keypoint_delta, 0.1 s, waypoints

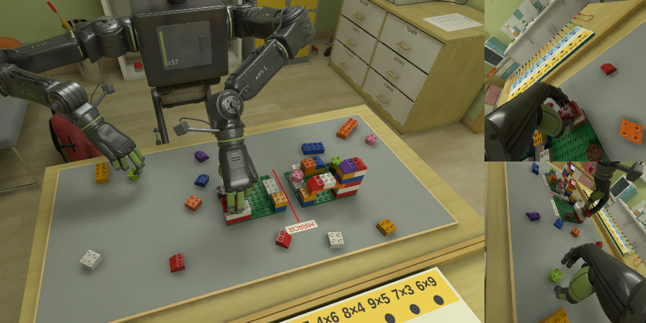R -305 611 582, -1 100 1, 90 1 -44, 48, tips 15 15 124, 24 78 125, 6 78 125, -10 40 66, -22 39 60. L -19 585 444, -1 100 -2, -29 2 96, 25, tips 15 -28 124, 24 -69 125, 7 -69 125, -10 -43 56, -22 -41 51. Base. Camera 673, 1 71 70, 100 -1 0

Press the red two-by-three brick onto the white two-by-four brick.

R501500500496500502504501498t500499500i500500500m500500500r500500500l500500500 L500500500505500487497500514t504462482i497521493m498520491r500501500l500500500 B500500500
